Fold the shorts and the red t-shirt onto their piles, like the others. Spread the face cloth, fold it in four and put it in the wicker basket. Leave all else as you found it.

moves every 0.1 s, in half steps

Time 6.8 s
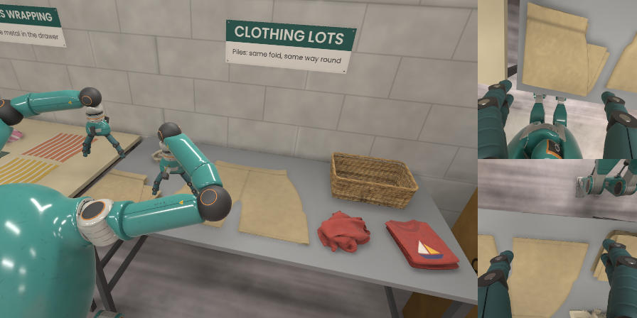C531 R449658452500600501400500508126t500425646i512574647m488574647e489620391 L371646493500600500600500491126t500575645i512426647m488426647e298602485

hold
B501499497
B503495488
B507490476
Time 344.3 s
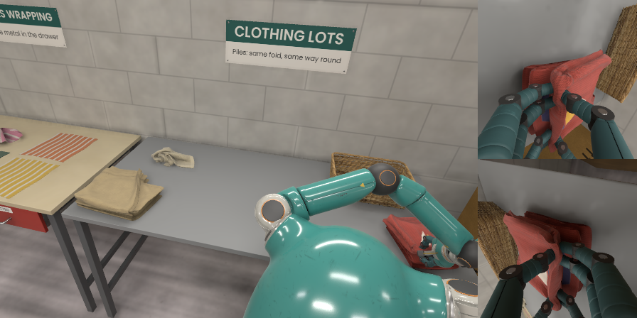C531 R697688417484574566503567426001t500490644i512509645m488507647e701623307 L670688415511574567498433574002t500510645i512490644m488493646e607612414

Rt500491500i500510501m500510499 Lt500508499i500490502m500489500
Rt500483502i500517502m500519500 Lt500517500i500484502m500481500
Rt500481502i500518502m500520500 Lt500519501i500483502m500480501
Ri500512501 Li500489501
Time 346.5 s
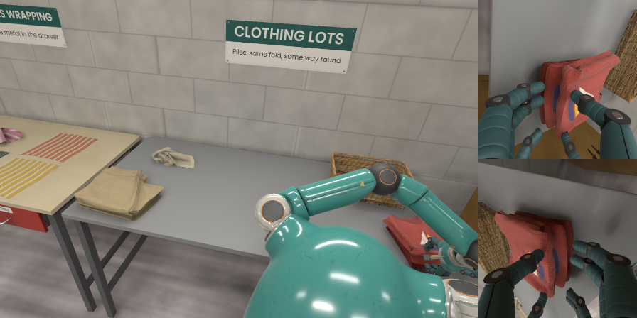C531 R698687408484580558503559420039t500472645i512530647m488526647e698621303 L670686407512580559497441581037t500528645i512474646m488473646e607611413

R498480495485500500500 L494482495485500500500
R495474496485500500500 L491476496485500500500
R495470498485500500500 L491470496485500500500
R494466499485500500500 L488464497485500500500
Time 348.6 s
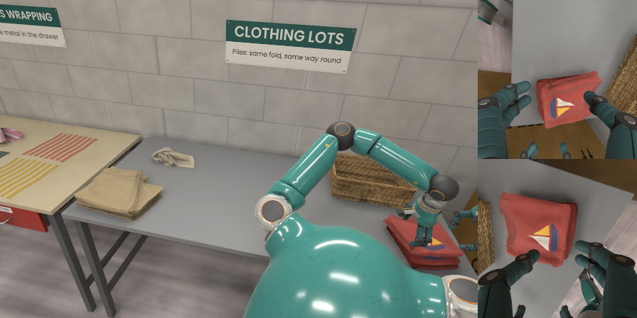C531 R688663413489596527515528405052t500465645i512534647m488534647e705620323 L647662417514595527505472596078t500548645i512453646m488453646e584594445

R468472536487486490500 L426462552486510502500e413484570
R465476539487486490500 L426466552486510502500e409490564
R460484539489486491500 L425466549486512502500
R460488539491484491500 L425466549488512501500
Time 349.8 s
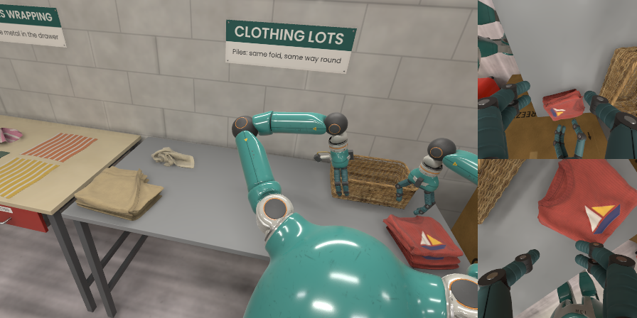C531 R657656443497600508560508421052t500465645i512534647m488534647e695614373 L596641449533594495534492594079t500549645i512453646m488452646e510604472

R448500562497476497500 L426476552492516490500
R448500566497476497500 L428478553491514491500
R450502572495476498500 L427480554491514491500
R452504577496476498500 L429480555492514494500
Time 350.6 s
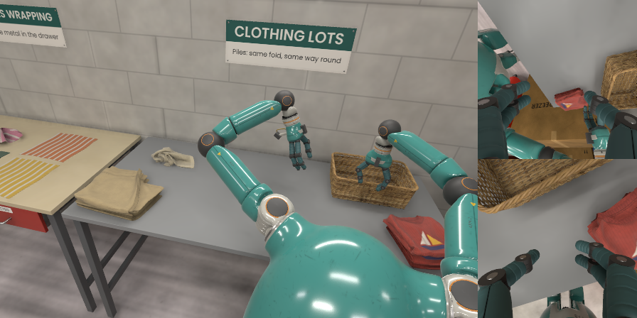C531 R636658476499600500584501446052t500465645i512534647m488534647e664616406 L566632472541588475553499585079t500549645i512453646m488452646e481615461

R477506551501488498500 L464494530495508498500
R485504537501490498500 L477496522498506499500
R493500521 L488496512
L497498503500500500500
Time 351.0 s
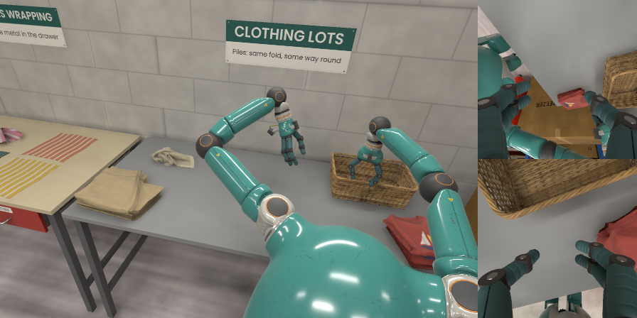C531 R633658482500600500587500451052t500465645i512534647m488534647e650617412 L561631476541587472556500583079t500549645i512453646m488452646e480616460

hold
hold
R500502500
B499502501
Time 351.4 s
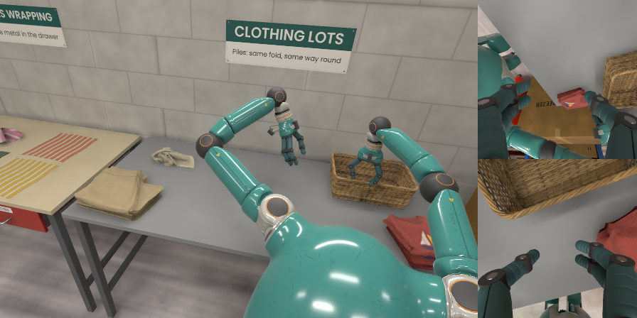C531 R633658482500600500587500451052t500465645i512534647m488534647e650617411 L562631475541587472556500583079t500549645i512453646m488452646e480616460

B497506502
B495511504
B493515505
B491518506
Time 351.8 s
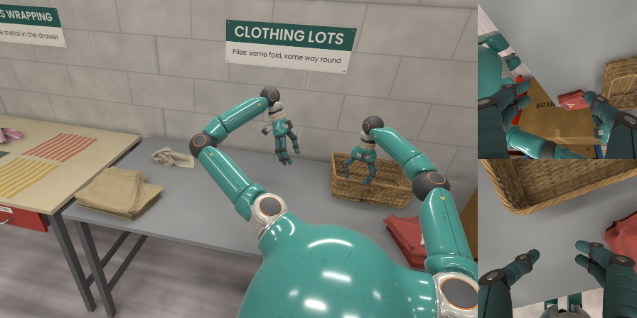C531 R626658484500600500588500452052t500465645i512534647m488534647e645617413 L554631476542587473555500583079t500549645i512453646m488452646e474616460

B490521508
B488524509
B487528510
B485531511
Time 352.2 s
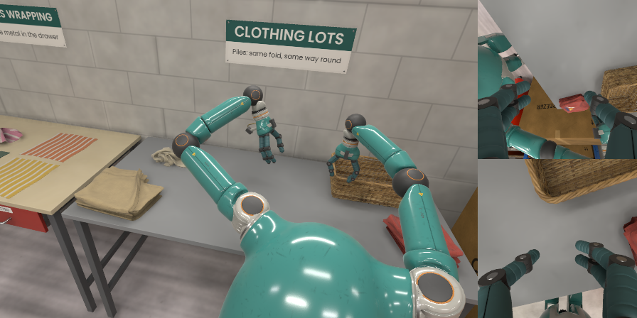C531 R610658487500600500589500455052t500465645i512534647m488534647e632617417 L539631478542587474553500585079t500549645i512453646m488452646e460616459

B484533512
B483534512
B483535513
B482537513
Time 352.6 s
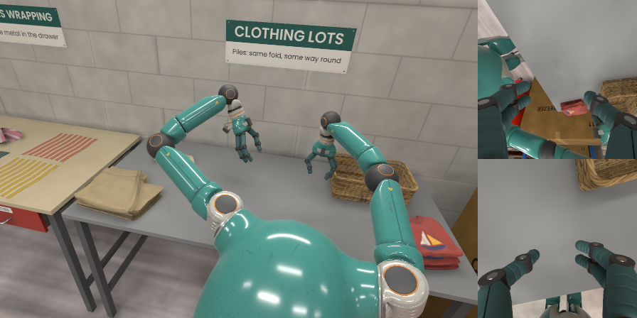C531 R587658491500600500591500458052t500465645i512534647m488534647e613617422 L517631479543587476549500587079t500549645i512453646m488452646e439616457

B482538514
B482537514
B482536513
B482536513
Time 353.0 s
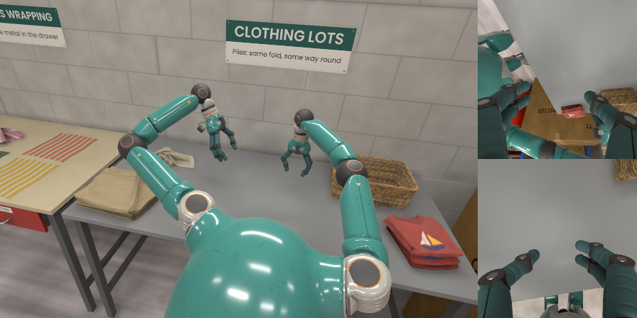C531 R563658495500600500593500462052t500465645i512534647m488534647e591617426 L493631479544587477546500589079t500549645i512453646m488452646e417616455

B483535513
B484533512
B485531511
B486528510
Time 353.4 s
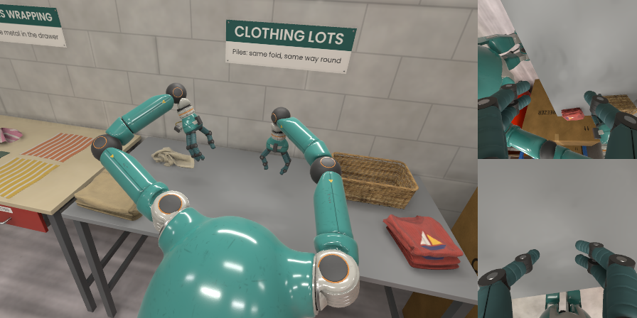C531 R542658497500600500594500466052t500465645i512534647m488534647e572617429 L473631479545587479542500591079t500549645i512453646m488452646e397616451

B488525509
B490522508
B491518507
B493514505
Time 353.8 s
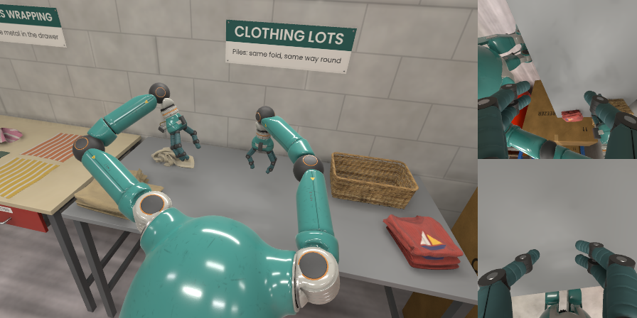C531 R529658498500600500595500468052t500465645i512534647m488534647e559617431 L460631478546587480540500592079t500549645i512453646m488452646e383616449

B495510504
B497507502
hold
B500502500
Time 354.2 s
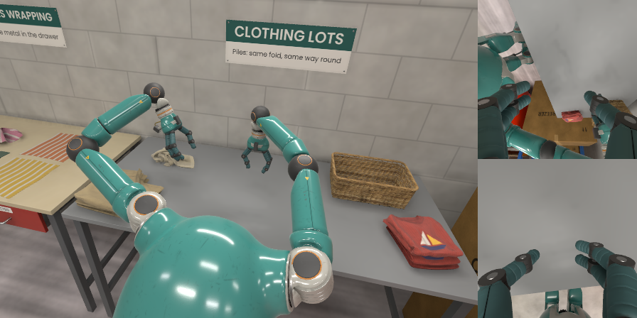C531 R525658498500600500595500468052t500465645i512534647m488534647e555617432 L456631478546587480540500592079t500549645i512453646m488452646e379616448

B500504501
B499507502
B499510503
B499513503
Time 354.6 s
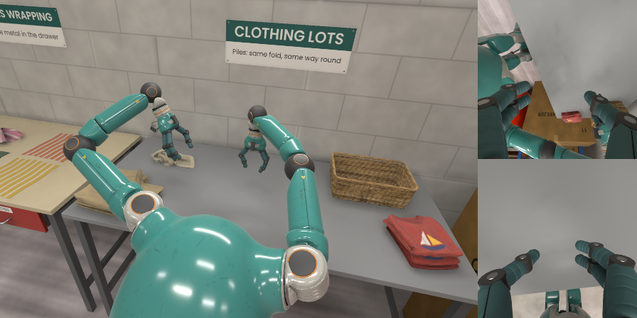C531 R521658499500600500595500469052t500465645i512534647m488534647e552617433 L452631479546587481539500592079t500549645i512453646m488452646e376616448

B498516503
B498519504
B498522505
B498524506
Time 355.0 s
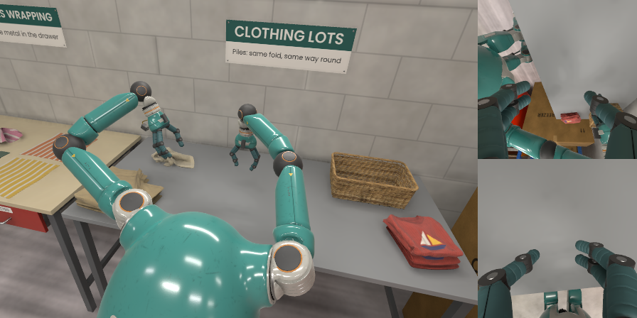C531 R511658502500600500595500470052t500465645i512534647m488534647e544617436 L443631481546587481538500593079t500549645i512453646m488452646e367616449

B498526506
B497528506
B497530507
B497532507
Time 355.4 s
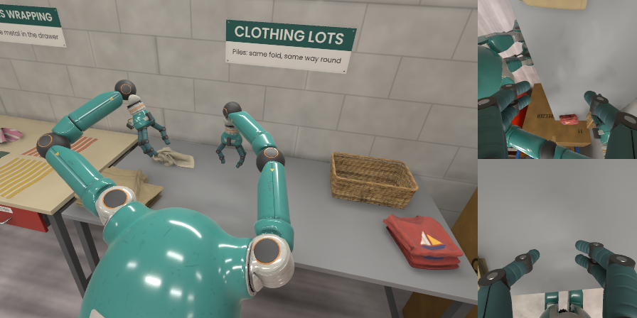C531 R496658507500600500596500472052t500465645i512534647m488534647e530617441 L428631484546587482536500593079t500549645i512453646m488452646e354616451

B497534508
B497535508
B497536508
B496537508
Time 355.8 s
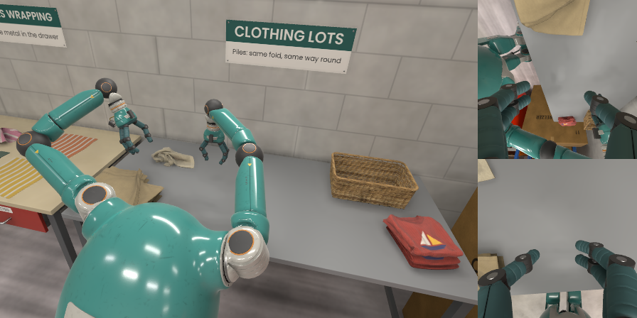C531 R477658512500600500597500474052t500465645i512534647m488534647e514617447 L410631488547587483534500594079t500549645i512453646m488452646e337616453

B496538509
B496539509
B496539509
B496539509
